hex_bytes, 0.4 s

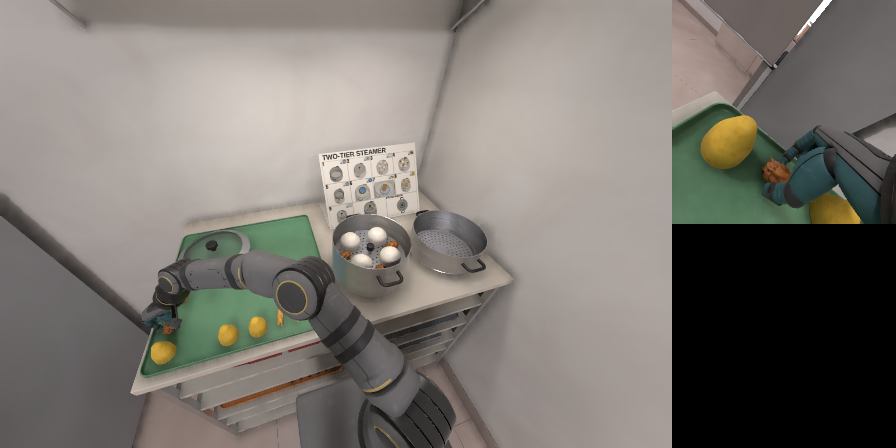R -449 599 278, 0 100 0, -99 0 -12, 15, tips 13 19 105, 13 57 106, 6 37 57. Base. Camera 618, 0 65 76, 100 0 0

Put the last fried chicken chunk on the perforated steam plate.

7D374B6988068018EBFF7800800800800800800800800800800800800
